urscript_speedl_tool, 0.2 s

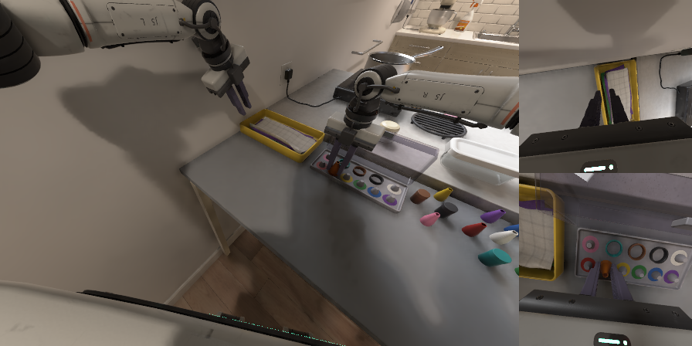R 244 402 384, 1 100 0, 76 0 -65, 25. L -50 283 548, 26 90 35, 59 -44 68, 20. Base. Head 10 48. Camera 425, 0 74 67, 100 0 0

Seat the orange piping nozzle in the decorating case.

speedl(in_tool([0.000, 0.000, 0.010, 0.00, 0.00, 0.00]), a=5) # right
rq_move(212) # right
speedl(in_tool([0.000, 0.000, 0.000, 0.00, 0.00, 0.00]), a=5) # left
rq_move(215) # left
set_base([0.000, 0.000, 0.00])
set_head([0.00, 0.00])
